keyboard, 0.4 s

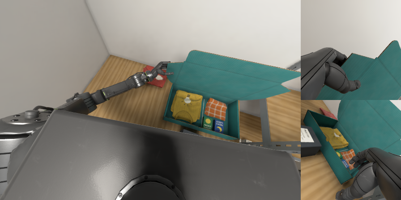R 435 504 -82, -2 98 18, -13 -18 98, 66, tips 13 0 104, 18 78 106, 3 78 105, -11 78 102, -24 80 90. L 119 428 369, 97 -4 -26, -23 35 -91, 24, tips 13 -22 105, 18 -59 106, 3 -57 105, -11 -58 102, -24 -59 92. Base. Camera 1490, 0 91 41, 100 0 0

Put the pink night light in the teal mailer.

L> a9 f14 s24 i6 e5 x2 index 0 2 -1
